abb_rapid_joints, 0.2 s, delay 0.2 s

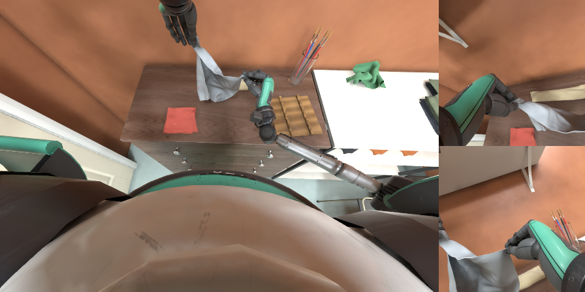R joints 22 40 -65 106 102 52 -10, 495 -43 346, 72 67 -16, 63 -54 55, 0, tips 14 42 125, 23 50 125, 4 50 126, -12 47 122, -27 49 109. L joints 116 43 -113 115 60 -77 106, 511 128 448, 13 -8 -99, -90 -43 -8, 0, tips 14 -37 125, 22 -48 125, 4 -48 126, -12 -47 122, -28 -49 109. Torso joints 356. Base. Head 6 66. Camera 72 6 721, 38 4 -92, 10 -99 0
T_ROB_R: MoveAbsJ [22.4,40.2,-64.9,106.3,101.8,51.7,-10.1], vmax, fine, tool0;
T_ROB_R: g_MoveTo 0.0;
T_ROB_R: Set_thumb [13.7,41.8,125.5];
T_ROB_R: Set_index [22.7,49.5,125.5];
T_ROB_R: Set_middle [4.5,49.6,126.1];
T_ROB_R: Set_ring [-12.2,46.9,121.5];
T_ROB_R: Set_little [-27.2,49.2,109.1];
T_ROB_L: MoveAbsJ [115.5,42.7,-112.6,115.3,60.1,-77.1,105.8], vmax, fine, tool0;
T_ROB_L: g_MoveTo 0.0;
T_ROB_L: Set_thumb [13.7,-37.4,125.4];
T_ROB_L: Set_index [21.9,-48.4,125.0];
T_ROB_L: Set_middle [4.4,-47.8,125.5];
T_ROB_L: Set_ring [-12.3,-47.2,121.7];
T_ROB_L: Set_little [-27.7,-48.8,109.2];
Set_torso [356.1];
Set_base [0.0,0.0,0.0];
Set_head [5.8,65.8];

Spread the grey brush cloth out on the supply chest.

T_ROB_R: MoveAbsJ [24.5,44.1,-65.3,107.7,100.6,46.9,-10.0], vmax, fine, tool0;
T_ROB_R: Set_thumb [15.9,58.3,120.0];
T_ROB_R: Set_index [20.5,40.4,122.0];
T_ROB_R: Set_middle [4.6,44.9,124.0];
T_ROB_R: Set_ring [-12.2,46.8,121.5];
T_ROB_R: Set_little [-27.1,49.5,109.1];
T_ROB_L: MoveAbsJ [115.8,45.9,-115.2,117.5,57.7,-71.2,101.1], vmax, fine, tool0;
T_ROB_L: Set_thumb [16.1,-52.1,120.8];
T_ROB_L: Set_index [20.6,-41.4,122.7];
T_ROB_L: Set_middle [4.6,-44.2,123.7];
T_ROB_L: Set_ring [-12.3,-47.1,121.7];
T_ROB_L: Set_little [-28.0,-49.0,109.1];
Set_torso [354.9];
Set_base [0.0,0.1,0.0];
